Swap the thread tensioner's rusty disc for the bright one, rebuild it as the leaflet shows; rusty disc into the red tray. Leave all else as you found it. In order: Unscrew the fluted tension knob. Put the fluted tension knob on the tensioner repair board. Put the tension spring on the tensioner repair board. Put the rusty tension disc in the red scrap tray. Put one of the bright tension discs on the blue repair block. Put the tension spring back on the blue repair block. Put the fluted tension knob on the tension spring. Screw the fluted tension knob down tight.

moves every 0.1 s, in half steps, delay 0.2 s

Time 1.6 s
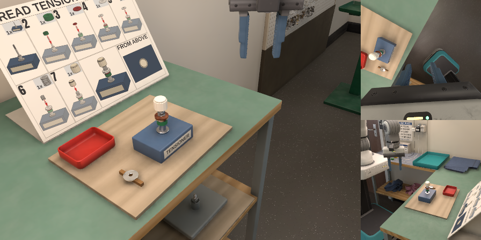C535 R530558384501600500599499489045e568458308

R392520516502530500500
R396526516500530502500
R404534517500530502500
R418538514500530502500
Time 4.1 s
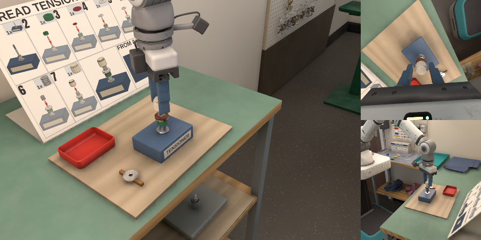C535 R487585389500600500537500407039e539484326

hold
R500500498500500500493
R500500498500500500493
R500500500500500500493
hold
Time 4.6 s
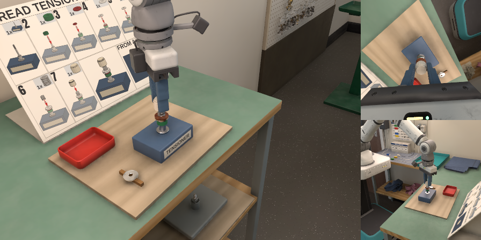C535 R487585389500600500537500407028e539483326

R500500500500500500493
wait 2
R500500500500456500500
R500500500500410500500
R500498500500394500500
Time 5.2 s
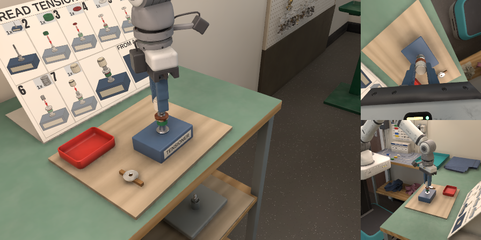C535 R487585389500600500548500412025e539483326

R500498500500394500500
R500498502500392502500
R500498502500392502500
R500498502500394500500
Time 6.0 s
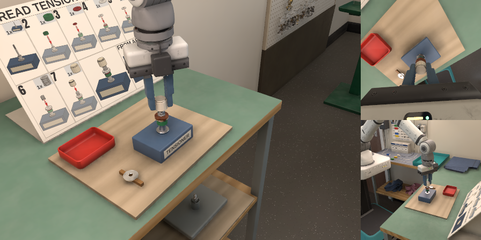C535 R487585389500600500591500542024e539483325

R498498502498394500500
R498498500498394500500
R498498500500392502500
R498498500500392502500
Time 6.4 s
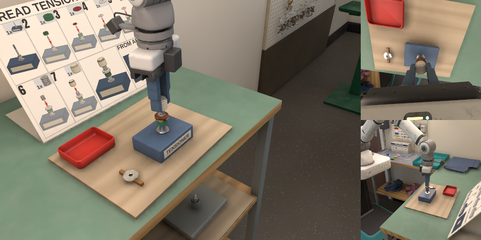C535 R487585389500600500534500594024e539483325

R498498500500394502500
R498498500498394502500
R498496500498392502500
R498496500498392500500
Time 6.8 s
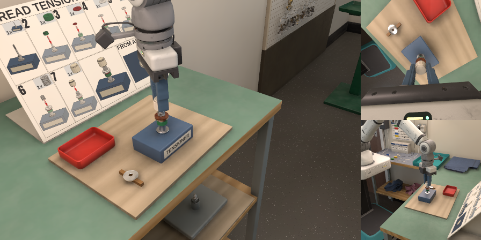C535 R487585389500600501456500590024e539483325

R498496500498392500500
R498496500498394500500
R498496500498394500500
R498496500498392500500
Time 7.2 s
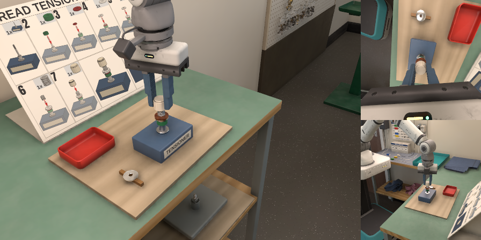C535 R487585389500600500405500531024e539483325

R500496500498400500500
R500496500500438500500
R500496500500478500500
hold
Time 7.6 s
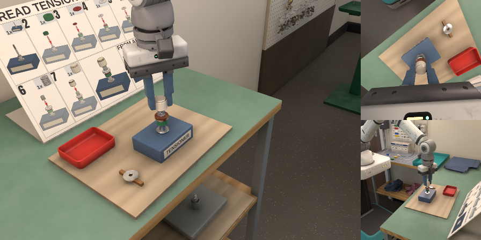C535 R487585389500600500409500459024e539483325

hold
R500496500500500500511
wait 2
R500498498
R500500498498508500500
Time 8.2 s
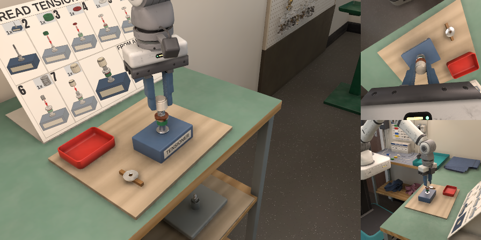C535 R487585389500600500411500455028e539483325

R500500498500546500500
R502500500500588500500
R500500500500608500500
R500500500500612500500
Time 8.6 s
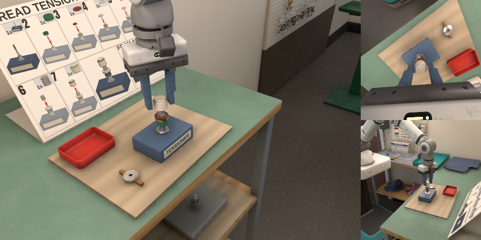C535 R487584389500600500405500468035e539483325

R500502498500612500500
R500500498500612500500
R500500500500612500500
R500500500500612498500
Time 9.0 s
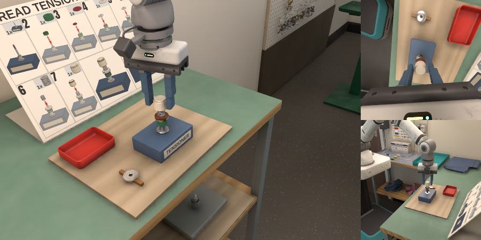C535 R487585389500600500412500548035e540483325

R502500500500612498500
R500500500500610500500
R500500500500610500500
R500498500500612500500
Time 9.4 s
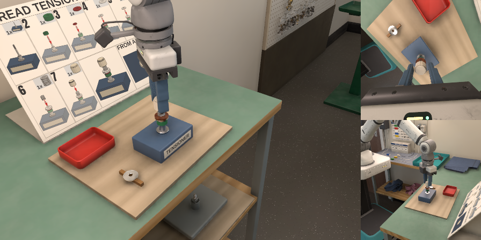C535 R487585389500600500476500597035e539483325

R500500500500612500500
R500500500500612500500
R500500500500612500500
R500498498500612498500
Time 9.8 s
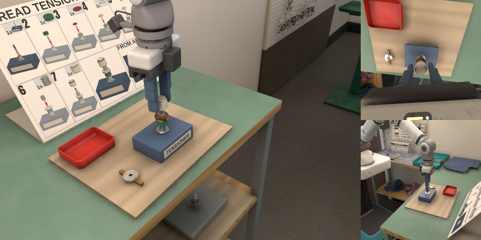C535 R487585389500600500564500577035e540483326

R502498498500612498500
R500500500500612500500
R500500500500612500500
R500500500500612500500
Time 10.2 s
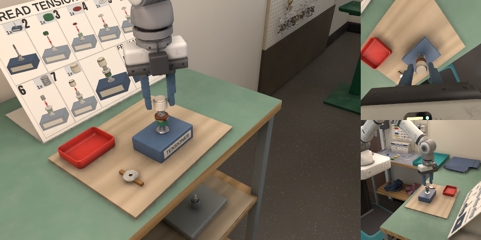C535 R487585389500600500599500514035e539483325

R500500500502612500500
R502500500502612500500
R500500500500612500500
R500500500500612500500
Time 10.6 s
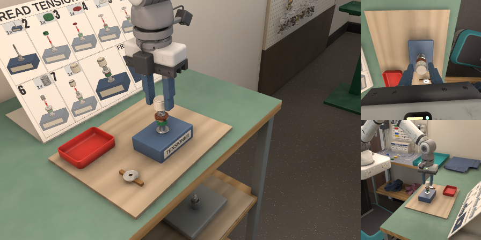C535 R487585389500600500577500436035e539483326

R500500500500612500500
R500500498500612500500
R500498500500612500500
R500500500500604500500
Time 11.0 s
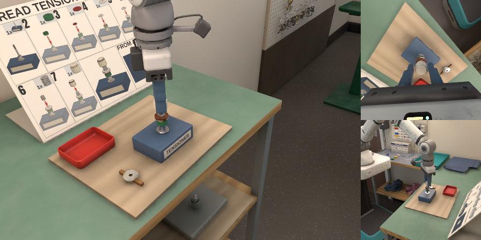C535 R487585389500600500494500400035e539483326

R500500500500564500500
R500500498500524500500
hold
R500498500500500498493
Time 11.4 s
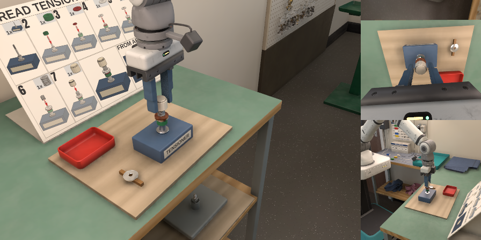C535 R487585389500600500439499420035e540483326

hold
R500500500500498500493
R502500500500498500493
hold
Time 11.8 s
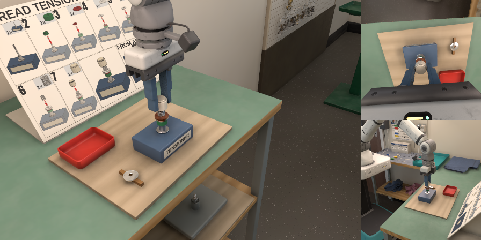C535 R487585389500600500438500422027e539484326

hold
R500500498500492500493
R500500498500454500504
R500500498500412502500
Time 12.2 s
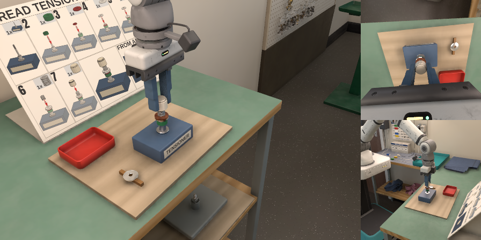C535 R487585389500600500439500421026e539484326

R500500498500392502500
R502500500500390500500
R502500500500388500500
R502500500498388500500
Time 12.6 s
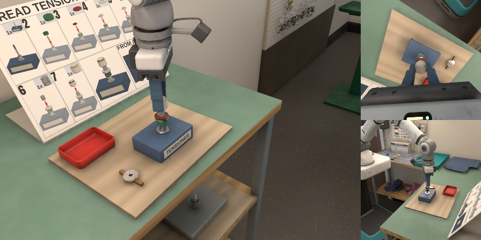C535 R487585389500600500498500400026e539483325

R502500500498388500500
R502500502498388500500
R500500502498388500500
R500500502500388500500
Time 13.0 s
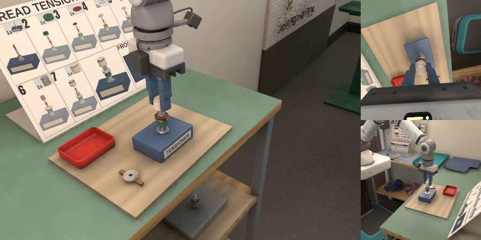C535 R487585389500600500573500431026e539483325

R500498502500388500500
R500498502500388500500
R500498502500388500500
R498498502500388500500
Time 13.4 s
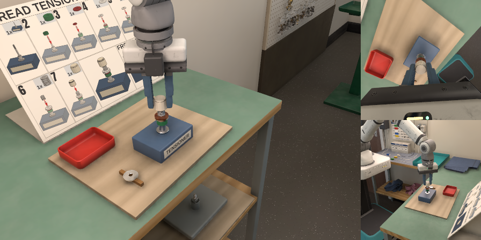C535 R487585389500600500600500508026e540483325

R498498502498388500500
R498498502498388500500
R498498502500388502500
R498498502500388502500
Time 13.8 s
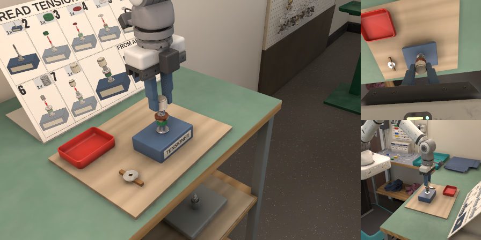C535 R487585389501600500552500585026e539483325

R498498502500388502500
R498498500500388502500
R496498500498388502500
R498498500498388502500
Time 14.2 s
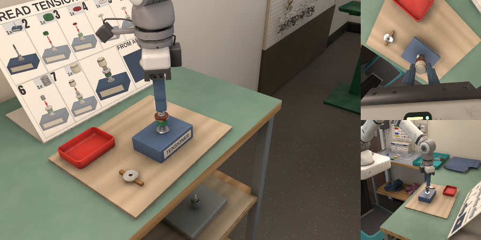C535 R487585389500600500482500598026e540483325

R498498500500388502500
R498498500500388500500
R498498498500388500500
R498498498500388500500
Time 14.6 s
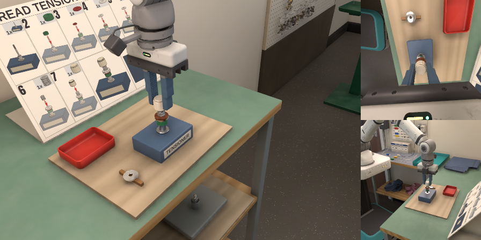C535 R487585389500600500415500553026e540483325

R498498498498388500500
R498498498498396500500
R500498498500434500500
hold
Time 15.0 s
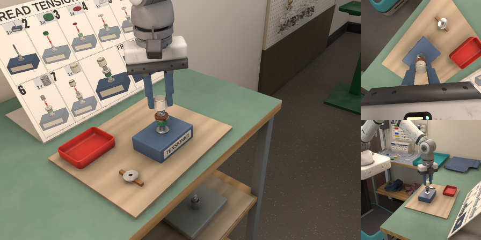C535 R487585389500600500404500473026e539483325

hold
R500498498500500500500
hold
R500498498500500500510
R500498498500500500509
hold
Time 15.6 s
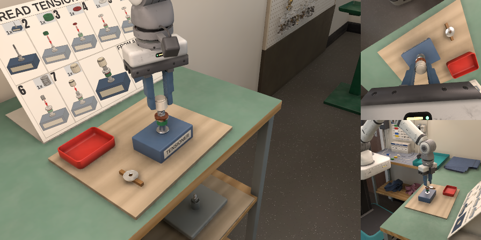C535 R487584389500600500411500455026e539483325

hold
R500498500500508500500
R500500500500548500500
R500500500500588500500
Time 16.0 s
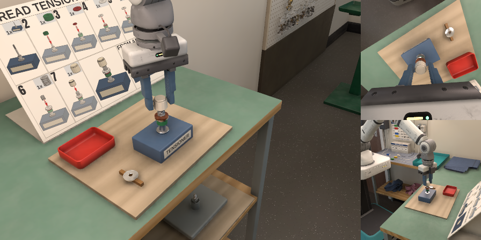C535 R487584389500600500411500455035e539483325

R502500500500608500500
R502500500500612500500
R500500500500612500500
R500500500500612500500
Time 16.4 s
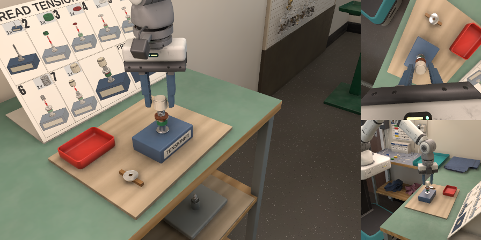C535 R487584389500600500402500518035e540483325

R500500500500612500500
R500498500500612500500
R500498500500612498500
R500500500500612498500
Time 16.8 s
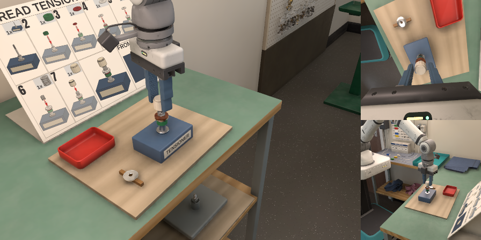C535 R487584389500600500457500590035e540483325

R500500498500612500500
R500500498500612500500
R500500500500612500500
R500500500500610500500
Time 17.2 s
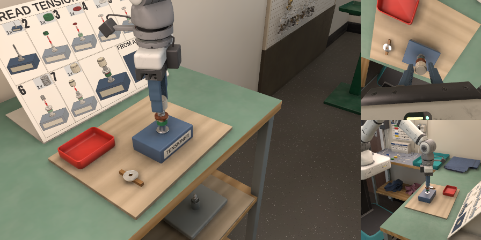C535 R487584389500600500528500596035e540483325

R500500500500610500500
R502498500500612500500
R500500500500612500500
R500500500500612500500
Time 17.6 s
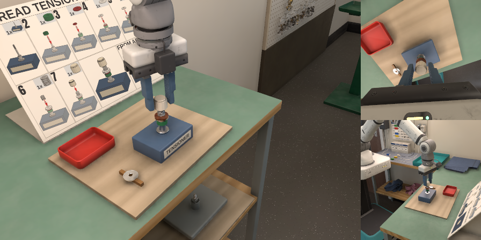C535 R487584389500600500590500544035e540483325

R500500498500612498500
R500500500500612498500
R500500500500612500500
R500500500500612500500
